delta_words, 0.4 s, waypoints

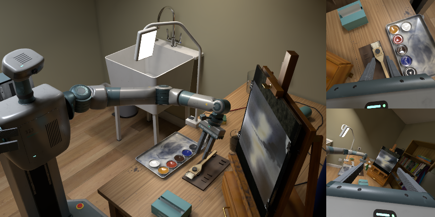R -419 549 697, 91 7 42, 41 -33 -85, 128. L 179 1045 1196, -33 91 -25, -59 0 81, 40. Base. Camera 1147, 0 54 84, 100 1 0

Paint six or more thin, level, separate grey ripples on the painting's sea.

R right 0 tipaway 0 L right 30 down 9 away 33 tipnear 13 ccw 13 tipleft 14 B500500500
